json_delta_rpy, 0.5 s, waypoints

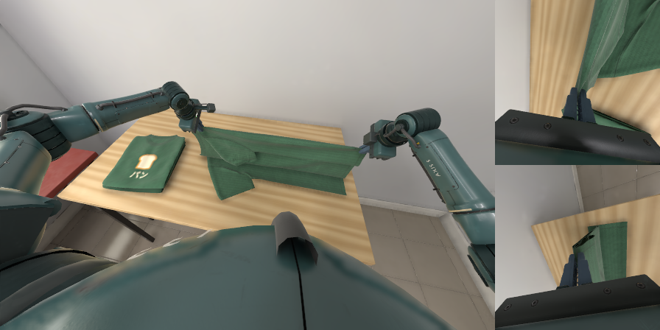R 608 -305 208, 48 1 -88, -88 -1 -48, 4. L 609 322 204, 46 2 -89, -89 -1 -46, 4. Base. Head 12 50. Camera 105 16 628, 63 13 -77, 21 -98 0

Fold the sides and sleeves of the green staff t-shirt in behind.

{"right": {"position": {"x": 4.8, "y": -0.5, "z": 37.7}, "rotation": {"roll": -0.3, "pitch": 1.6, "yaw": -0.3}, "grip": 0.00}, "left": {"position": {"x": 4.2, "y": 0.3, "z": 37.1}, "rotation": {"roll": 0.0, "pitch": 1.5, "yaw": 0.0}, "grip": 0.00}, "head": {"pan": -0.1, "tilt": -0.2}}
